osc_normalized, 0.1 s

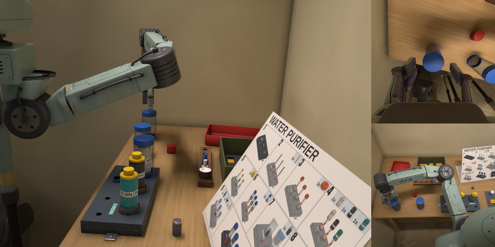R 571 361 145, 0 0 -100, 0 -100 0, 77. Base. Camera 437 -935 459, 20 94 -29, 98 -20 4

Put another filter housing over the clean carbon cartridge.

[0.000, 0.000, -0.025, 0.000, 0.000, 0.000, -0.28, 0.000, 0.000, 0.000]
